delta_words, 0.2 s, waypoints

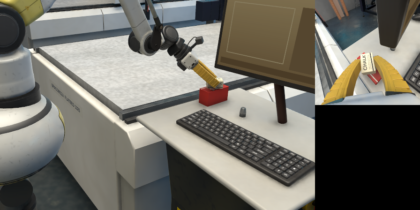R 230 471 1255, 75 66 1, 2 0 -100, 38. Camera 553, 1 41 91, 100 -1 0

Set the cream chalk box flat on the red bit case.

R right 2 down 2 near 1 tipaway 0 close 4
